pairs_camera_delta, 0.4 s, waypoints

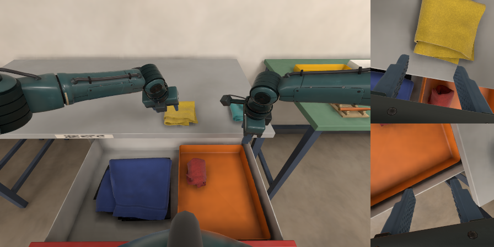R 199 31 586, 5 54 84, 16 -84 53, 48. L -69 -57 671, 11 29 95, 99 -9 -9, 62. Base. Head 0 43. Camera 709, 0 -73 -68

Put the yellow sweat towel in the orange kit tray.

R: position x=+0 y=+0 z=+0 | L: position x=-2 y=-55 z=+46 rotation rx=+4.9 ry=+1.9 rz=-3.4 | base forward=+0 left=+0 turn_left=+0.0
